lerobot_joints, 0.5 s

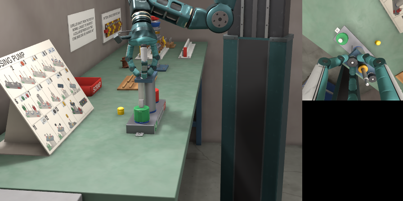R joints 62 6 107 43 -112 100, 292 -248 176, 0 0 -100, -81 -58 0, 27, tips 0 -22 153, 19 11 153, -19 11 153. Torso joints 837. Base. Camera 1391 440 477, -82 -49 -29, -51 86 -3
{"j1.pos": 61.7, "j2.pos": 6.4, "j3.pos": 106.8, "j4.pos": 43.3, "j5.pos": -112.3, "j6.pos": 100.0, "grip.pos": 18, "thumb_x.pos": 0.0, "thumb_y.pos": -22.0, "thumb_z.pos": 152.9, "index_x.pos": 18.8, "index_y.pos": 10.9, "index_z.pos": 153.0, "middle_x.pos": -19.0, "middle_y.pos": 11.0, "middle_z.pos": 153.0, "t1.pos": 837.3, "forward.pos": 0.0, "left.pos": 0.0, "turn_left.pos": 0.0}

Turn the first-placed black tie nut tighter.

{"j1.pos": 61.7, "j2.pos": 6.2, "j3.pos": 107.1, "j4.pos": 43.3, "j5.pos": -112.0, "j6.pos": 100.4, "grip.pos": 5, "thumb_x.pos": 0.0, "thumb_y.pos": 7.2, "thumb_z.pos": 136.1, "index_x.pos": -15.9, "index_y.pos": -9.6, "index_z.pos": 126.9, "middle_x.pos": 15.7, "middle_y.pos": -9.4, "middle_z.pos": 126.8, "t1.pos": 837.4, "forward.pos": -0.1, "left.pos": 0.0, "turn_left.pos": 0.0}
